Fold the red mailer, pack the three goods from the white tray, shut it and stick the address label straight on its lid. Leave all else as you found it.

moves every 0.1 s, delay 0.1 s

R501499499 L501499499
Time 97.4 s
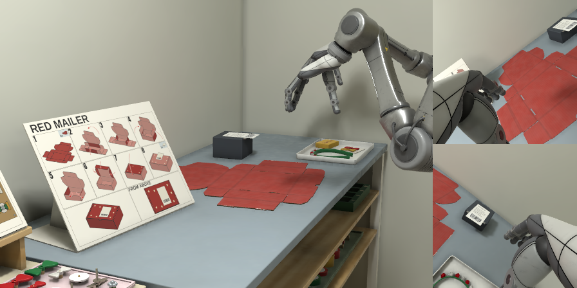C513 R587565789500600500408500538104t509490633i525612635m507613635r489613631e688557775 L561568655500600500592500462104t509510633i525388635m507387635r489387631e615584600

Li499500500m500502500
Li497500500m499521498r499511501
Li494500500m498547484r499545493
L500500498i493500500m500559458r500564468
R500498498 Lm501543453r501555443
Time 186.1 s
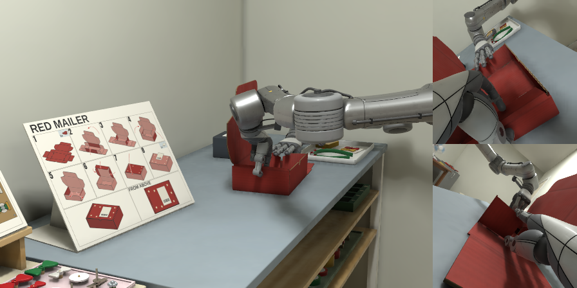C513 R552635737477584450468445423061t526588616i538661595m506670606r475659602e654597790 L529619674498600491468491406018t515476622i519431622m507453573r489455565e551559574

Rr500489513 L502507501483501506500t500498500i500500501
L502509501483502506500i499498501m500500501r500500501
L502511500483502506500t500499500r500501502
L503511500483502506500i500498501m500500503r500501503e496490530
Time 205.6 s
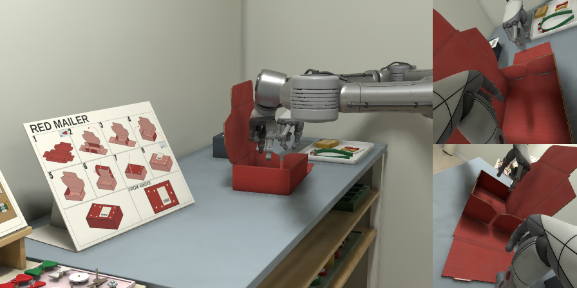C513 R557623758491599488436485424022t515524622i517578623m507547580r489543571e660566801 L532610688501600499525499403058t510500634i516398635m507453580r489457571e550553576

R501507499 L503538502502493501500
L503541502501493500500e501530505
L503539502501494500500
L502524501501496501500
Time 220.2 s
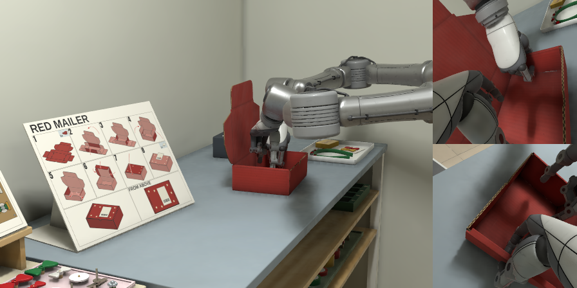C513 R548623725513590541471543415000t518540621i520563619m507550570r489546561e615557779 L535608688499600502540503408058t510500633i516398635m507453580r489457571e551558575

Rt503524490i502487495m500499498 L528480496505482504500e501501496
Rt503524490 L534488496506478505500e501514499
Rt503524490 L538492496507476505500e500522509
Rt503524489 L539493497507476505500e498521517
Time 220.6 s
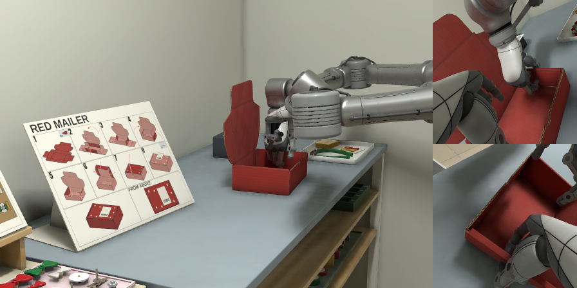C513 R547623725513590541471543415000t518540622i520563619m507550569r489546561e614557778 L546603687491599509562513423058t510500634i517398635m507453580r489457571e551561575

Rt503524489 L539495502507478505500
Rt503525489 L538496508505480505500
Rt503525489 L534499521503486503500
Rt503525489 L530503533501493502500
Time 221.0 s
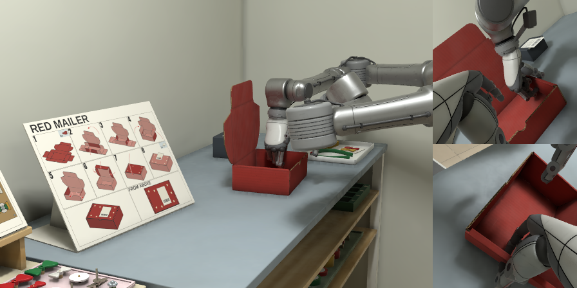C513 R547623725513590541471543415000t518540621i520563619m507550569r489546561e614557778 L561600691482597514579523444058t510500634i517398635m507453580r489457571e550569591

Rt503525489 L523508539e502507554
R502507500t503525489 L517511539e505505548
Rt503525489 L509516536e506507537
Rt503525489 L504519532
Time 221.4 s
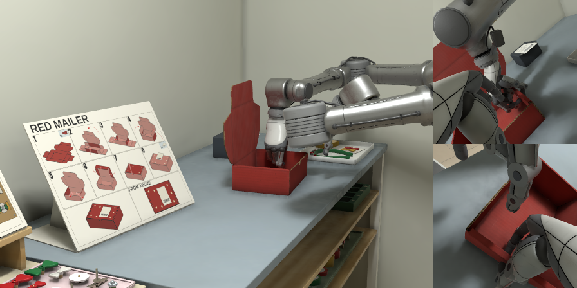C513 R547623725513590541471543415000t518540621i520563619m507550569r489546561e614557778 L568606708481597513580523445058t510500634i517398635m507453580r489457571e551572611

Rt503525489 L501515521
Rt503525489
Rt503524489
Rt503525489
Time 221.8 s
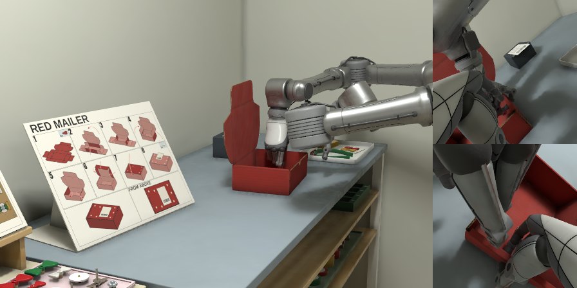C513 R547623725513590541471543415000t518540621i520563619m507550569r489546561e614557778 L568609712481597513580524445058t510500634i517398635m507453580r489457571e553574615

Rt503525489
Rt503525490
Rt503524489 L500500500
Rt503525489 L500501500
Rt503525489
Rt503525489
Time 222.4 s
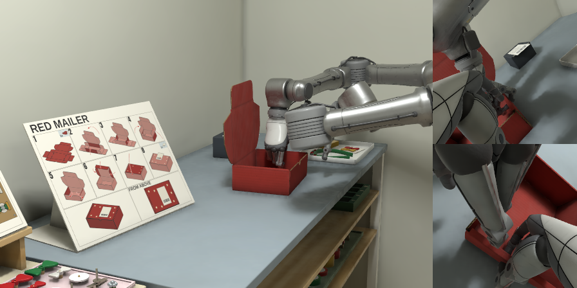C513 R547623725513590541471543415000t518540622i520563619m507550569r489546561e614557778 L568609712481597513580524445058t510500634i517398635m507453580r489457571e553574615

Rt503525489
Rt503525489
Rt503525489 L500501500
Rt503525489 L500506500
Rt503525489 L501510501
Rt503525489 L501512501
Rt503525489 L500512501
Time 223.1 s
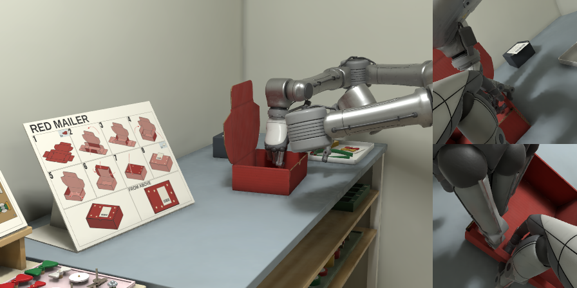C513 R547623725513590541471543415000t518540622i520563619m507550569r489546561e614557778 L568612713481597513580523445058t510500634i517398635m507453580r489457571e553576616

Rt503524489 L500512500
Rt503524489 L500514500
Rt503524490 L499513500
Rt503524490 Li501504502
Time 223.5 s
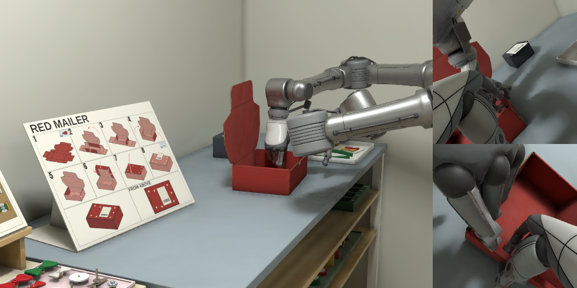C513 R548623725513590541471544415000t518540621i520563619m506550569r489546561e614557778 L569614713478596516580527446060t510500634i515394634m507453580r489457571e554579616

Rt503524490 Li502506502
Rt503524489
R501506499t501515494i501492497 L497502499i502507502e498494499
R500505498500501499500t500503499i500498499 L497482497i503508502e495482499
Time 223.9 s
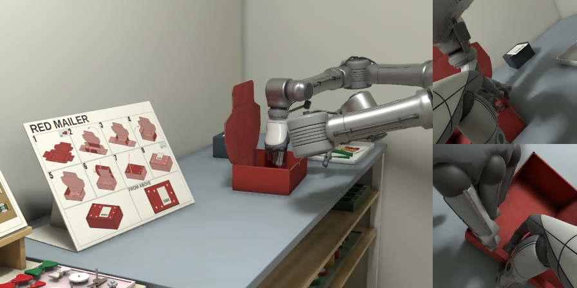C513 R548623725513590541471544415000t518540622i520563619m506550569r489546561e614557778 L569614713477596516579528446060t510500634i515395635m507453580r489457571e554578616

R499504497500502499500t500499500i500501500 L496467489e493476493
Rm500500501 L494465470i500502500e491480474
Ri500503501 L491475454i499497499e491487455
R501498497499500501500t500500499 L483486449e493491443
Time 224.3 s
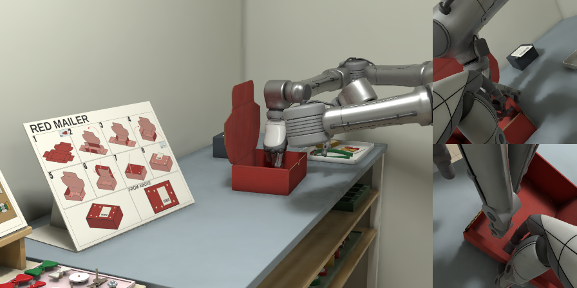C513 R547625725515590541470544415003t517537622i520564619m507549568r489546560e614558778 L566603705480597514580524445056t510500634i517402636m507453580r489457571e550570606

Rt500497500i500504501 L476492455e497493443
Rt498489500i498510502m500498504r500500503 L473498466499502499500e500493448
R501493500497500501500t497483500i497514503m500499506r500497507 L472501477498505498500i500499500
R501478500490500504500t497484500i497516506m500499505r500497508 L472502486496510497500
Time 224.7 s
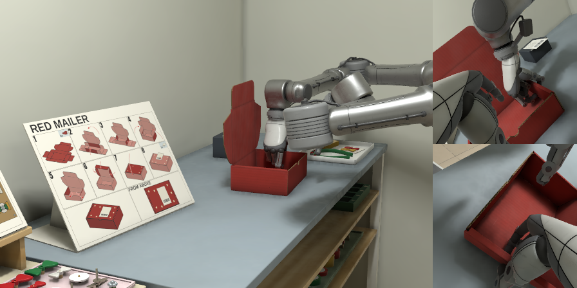C513 R547624724514591539470541414016t516528622i518574621m507548572r489546563e615558779 L555601688482598513579522442058t510500634i516399635m507453580r489457571e550567585

R501462501484501506500m500498507r500498507 L472502492495514497500
R503452503482501506500i499505502m500499506 L473502498495518496500
R503448503484504507500t500499501r500500502e522485517 L474502502495520496500
R502447502486512508500i500499498r500500501e524483516 L474502503495520495500
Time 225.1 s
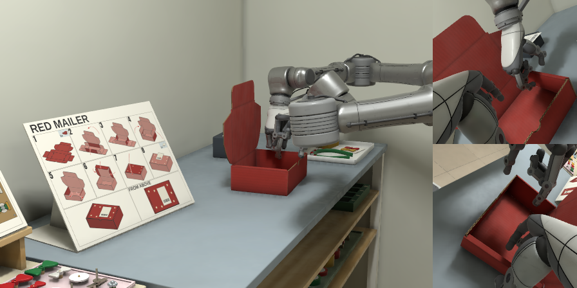C513 R547606724506598517465518408031t514518622i516584625m507547580r489544570e624553786 L544602687490599509564513424058t510500634i517398635m507453580r489457571e551561574

R502448502488520508500r500500501e526481516 L476503503495519495500
R503450501489524508500 L478506503496518496500
R503449501490525509500 L481510503497516497500
R503450501490525509500 L485515502498512497500
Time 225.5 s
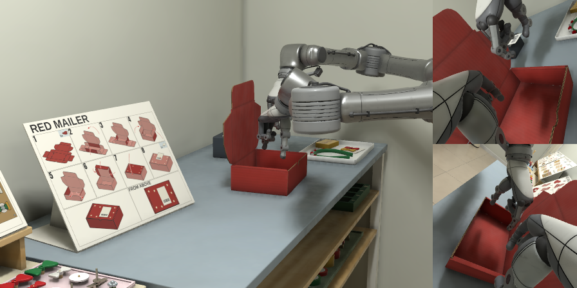C513 R547588724498600503440501420030t514518623i516583624m506547580r489544571e636545793 L536604688497600504545504411058t510500634i516398635m507453580r489457571e551555574

R502452499490525509500 L491522501498508498500e499506506
R499454497490525509500 L496531501e500515504
R494458495492525509500 L500537500500501500500e501523503
R487465491494525509500 L501541499e502528502
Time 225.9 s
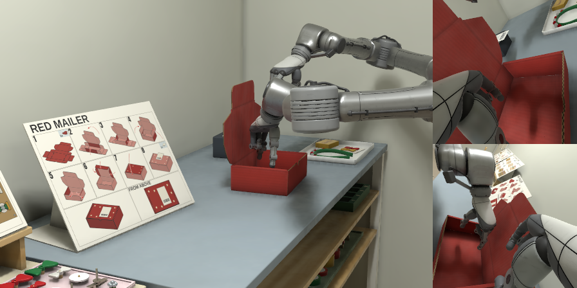C513 R546566723483598492415481451030t514518623i516583624m506547580r489544571e643539796 L532617688500600501536501407058t510500634i516398635m507453580r489457571e551560575

R479471487496526510500 L501537499e502526503
R472475483497527510500 L500521499
R468477481498527511500
R467479480498527511500
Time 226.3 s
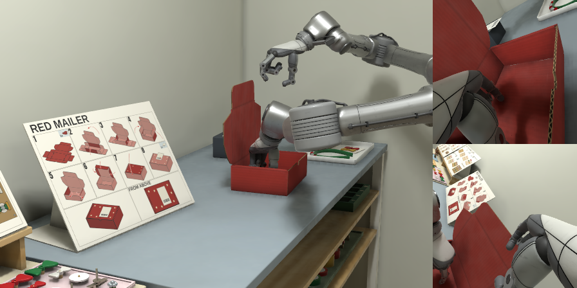C513 R537556718470595495407469482030t514518623i516583624m506547580r489544571e631539789 L532627688501600501536501407058t510500634i516398635m507453580r489457571e551566576

R472482483499523510500
R484489489500513506500 L501499499
hold
hold
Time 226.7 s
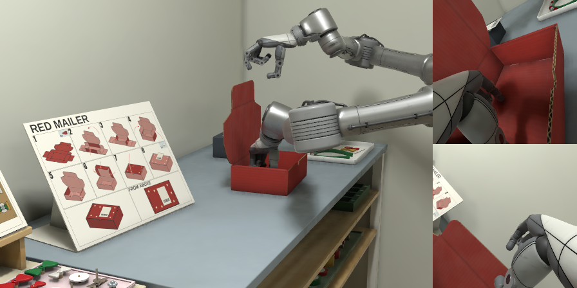C513 R527550713460592502409460506030t514518623i516583624m506547580r489544571e620539782 L532627688500600502536501407058t510500634i516398635m507453580r489457571e551566576

hold
hold
hold
R502499499
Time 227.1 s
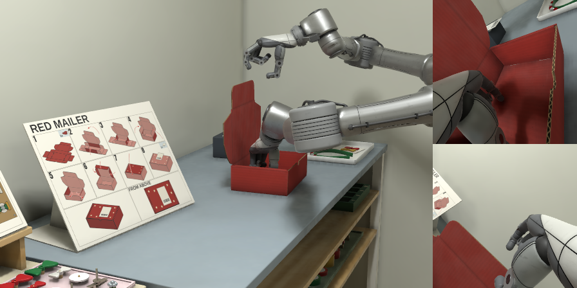C513 R527551713460591503409459506030t514518623i516583624m506547580r489544571e619540782 L532627688500600502536501407058t510500634i516398635m507453580r489457571e551566576

hold
R502498499
hold
R501499499
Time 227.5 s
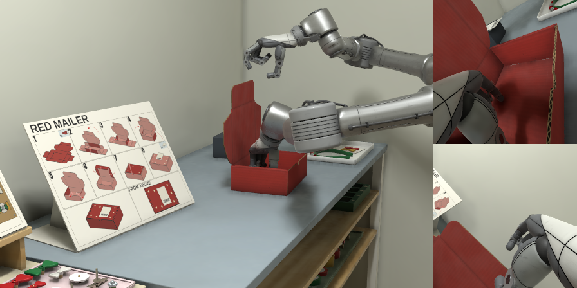C513 R527550713459591503409459506030t514518623i516583624m506547580r489544571e619539782 L532627688500600502536501407058t510500634i516398635m507453580r489457571e551566576

hold
L501502500
L501505500
L501507499
L501509499t500499500
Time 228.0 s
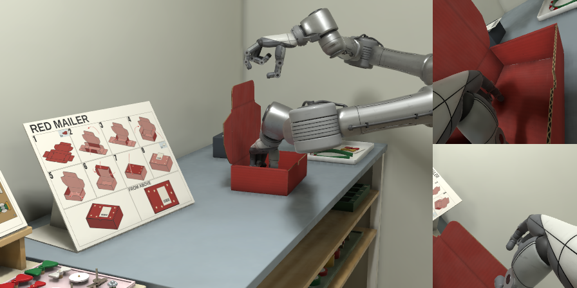C513 R527550713459591503409459506030t514518623i516583624m506547580r489544571e619539782 L532627688500600501536501407059t510501634i516398635m507453580r489457571e551567576

L501511499
L501512498
L501513498t501497500
hold
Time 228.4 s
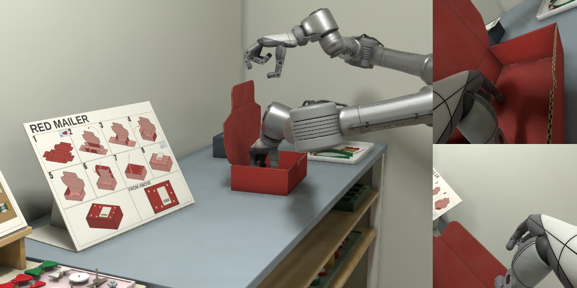C513 R528550713459591503409459506030t514518623i516583624m506547580r489544571e619540782 L532627689500600501535501406060t510502633i516398635m507453580r489457571e551567577

hold
Lt501496501
R499500500
R489504502500501500500 L501514498t501495501
R476510503
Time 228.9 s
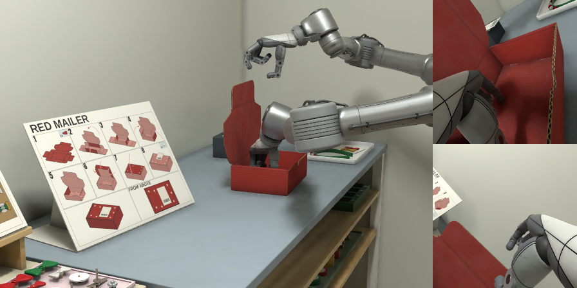C513 R526551713459591503409459506030t514518623i516583624m506547580r489544571e619540781 L532627689500600501535501406060t510502633i516398635m507453580r489457571e551567577

R476517503
R484521502 Lt501494501
R494522501
R498522500e500512501 Lt501493501
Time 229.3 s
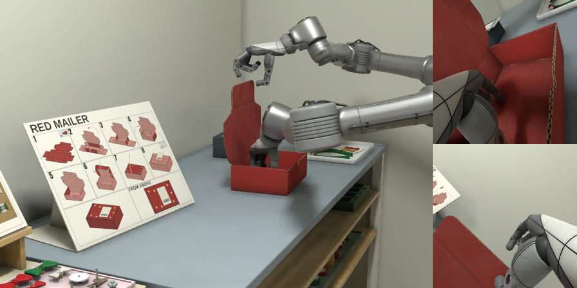C513 R519560714460591503409460507030t514518623i516583624m506547580r489544571e616546779 L532627689500600501535501406060t510502633i516398635m507453580r489457571e551567577

R500516500
hold
R500501500 Lt501492501
hold
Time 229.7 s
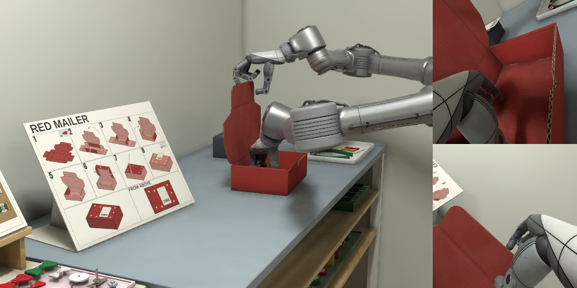C513 R519563714459591503409459507030t514518623i516583624m506547580r489544571e616548780 L532627688500600501535501406060t510501633i516398635m507453580r489457571e551567577

Ri500499500
Rt501504500i501496500 Lt501492502
Ri501495500 Lt501491502
hold
Rt500502499i500495500
Ri500495500 Lt501491501
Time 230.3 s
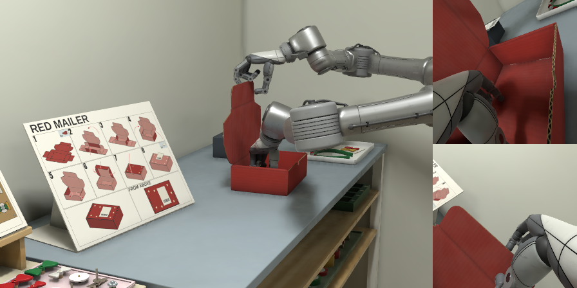C513 R519563714459591503409459507024t515522623i517578624m506547580r489544571e616548780 L532627688500600500535500406059t510501634i516398635m507453580r489457571e551567577

Ri500495500
Rt501503500i501495500 Lt501490500
Rt501504500i501495500
Rt501504500i501495500
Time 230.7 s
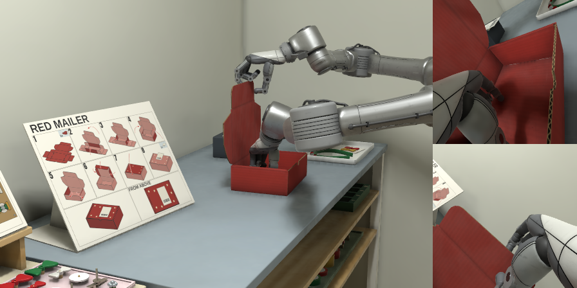C513 R519563714459591503409459507018t515525622i518571624m507547580r489544571e616548780 L532627688500600501535501406060t510501633i516398635m507453580r489457571e551567577

Rt501504500i501495500
Rt500504500i500495500
Rt501504500i500495500 Lt502489501i501501500
Rt501504500i500495500
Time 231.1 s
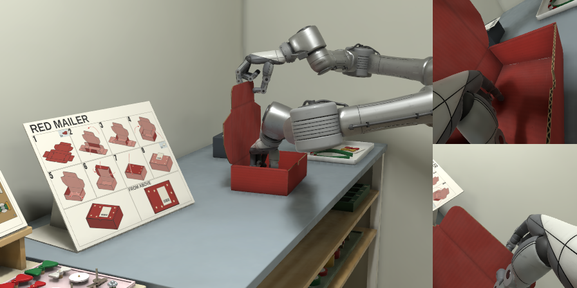C513 R519563714459591503409459507011t516529622i519566624m507547580r489544571e616548780 L532627688500600501535501406060t510501633i516397635m507453580r489457571e551567577

Rt501504501i501494500 Li501502500
Rt501504501i501494500 Li500502501
Rt501505500i500497499 Lt502489502
Rt501506500i500500499 Li500503501
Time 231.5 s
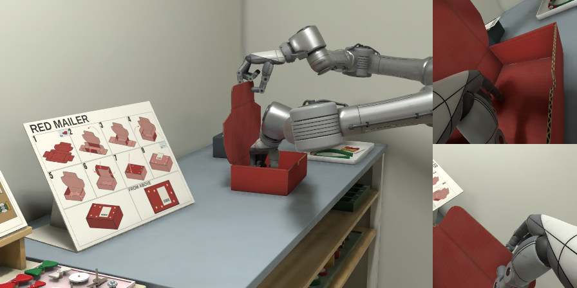C513 R519563714459591503409459507004t517534623i519561625m507547579r489544571e616548780 L532627688500600501535500406060t510501633i516397635m507453580r489457571e551567577

Rt501506500
Rt501505500 Lt502488501
Rt501505500
Rt501502500
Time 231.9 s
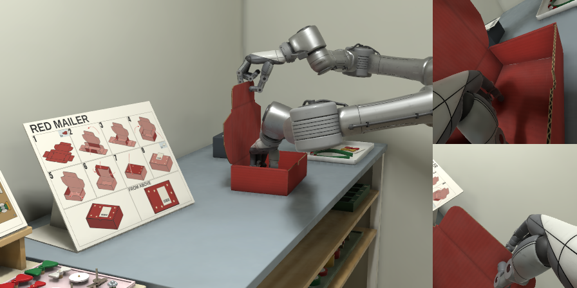C513 R519563714459591503409459507000t518541623i519563624m507547580r489544571e616548780 L532627688500600501535501406059t510501634i516398635m507453580r489457571e551567577

Rt500505498i500495498r500500499
Rt501509496i502489495m500500497r500500497
Rt501513494i502485492 Lt502487501
R502500500500501505500t501513494m500500497r500500497 Li501503500
R505500498501501511500t501514494i503487493m500500497r500500497
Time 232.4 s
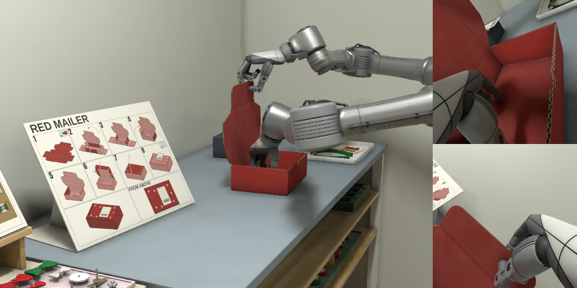C513 R519563714456590504411456507000t518541622i519561623m507547577r489544568e616549780 L532627688500600500535500406059t510501634i516397635m507453580r489457571e551567577

R509501497501500515500t501514494m500500497r500500497
R511502496501499516500t501514494m500500497r500500497 Lt502486502
R513503496501499517500t501514495m500500497r500501497 Li500504501
R513505495502500518500t501514494m500500497r500501497
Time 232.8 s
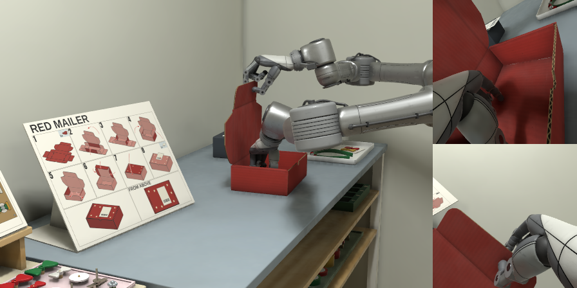C513 R523563713439579505421439507000t518541622i520562624m507547573r489544564e620558783 L532627688500600500535500406059t510501634i516397635m507453580r489457571e551566577

R513507495502500517500t501514495m500500497r500501497 L501513498t502486501
R512510495502499516500t501513495i501485492m500500497e508529501
R511513495501499516500t501512496m500500497r500501498e510530502 Lt502486501i501505501
R510516495501499516500t501511496m500501498e510535499
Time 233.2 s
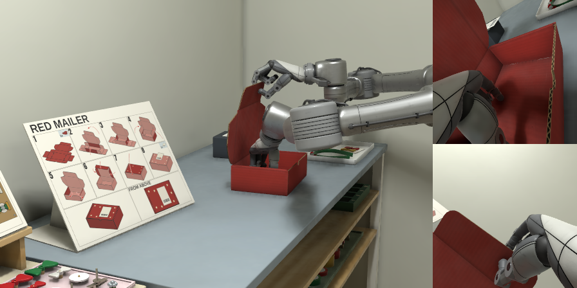C513 R528565711420560506440420505000t519544620i518564625m507547569r489545561e623570784 L532627688500600500535500406059t510500634i516397635m507453580r489457571e551566577

R508520497501500516500t500510497i503484491m500501498r500502499e511538498
R505523497502500515500t500508498m500501499
R501527499501500513500t500509497 Li501506502
R498531500501499511500t500508497 L500514500
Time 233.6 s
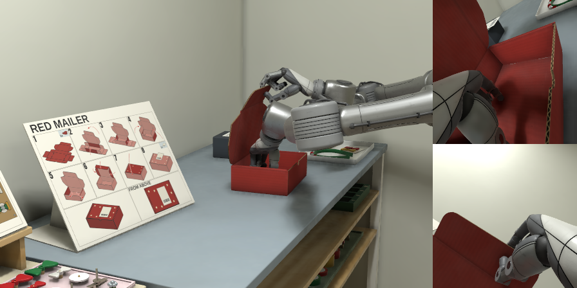C513 R531570709409542508458409504000t520549620i518564624m507549567r489547560e626583782 L533627688500600500535500406058t510499634i516397636m507453580r489457571e551566577

R496530501501499511500t500506497 Li501507501
R496523501501499512500t500507497i503486494
R495520502500499510500t501508496 Lt502486500
R494519502500499508500t501510496e504513496 L501513498
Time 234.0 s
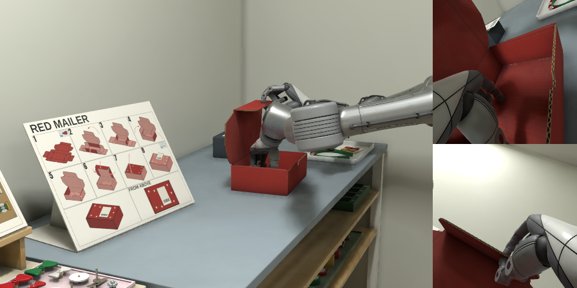C513 R530576710404528508472404502000t519546621i519564624m507548568r489547560e630593780 L532627688500600501535501406059t510501634i516398636m507453580r489457571e551567577

R493517502500500506500t501510494e501508497
R493515502501500505500e500508496
R495512501501499503500e501506497 Lt502486501
hold
